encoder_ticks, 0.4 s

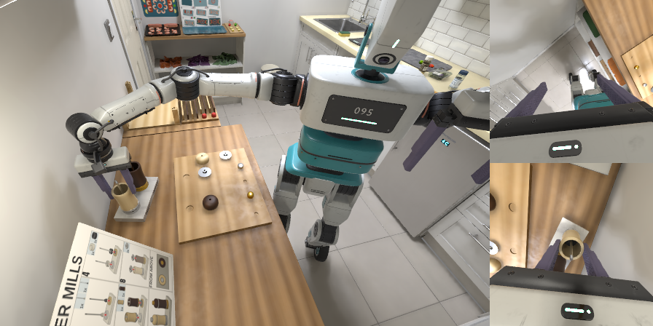R joints 106 73 -114 48 -81 87 -59, 412 -683 114, -1 0 -100, 55 -84 0, 55. L joints 145 34 -106 102 137 -98 65, 344 141 382, 0 0 -100, 0 -100 0, 128. Torso joints 392. Base. Camera 762 -213 719, -69 -13 -71, -23 97 4
3254,2880,748,2596,1127,3036,1372,55,3699,2440,847,3208,3606,928,2784,128,392,0,0,2048

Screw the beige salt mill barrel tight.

3247,2881,759,2593,1128,3037,1644,77,3699,2439,847,3206,3606,927,2784,128,391,0,0,2048
